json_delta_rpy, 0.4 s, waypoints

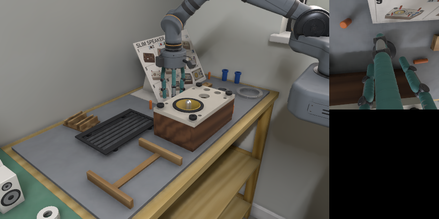R 607 59 62, -1 0 -100, 63 -77 0, 65. Base. Camera 23 861 524, 55 -70 -47, -79 -62 0

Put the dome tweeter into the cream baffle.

{"arm": {"position": {"x": 0.6, "y": 0.3, "z": -15.7}, "rotation": {"roll": 0.0, "pitch": -0.1, "yaw": 0.0}, "grip": 0.35}}
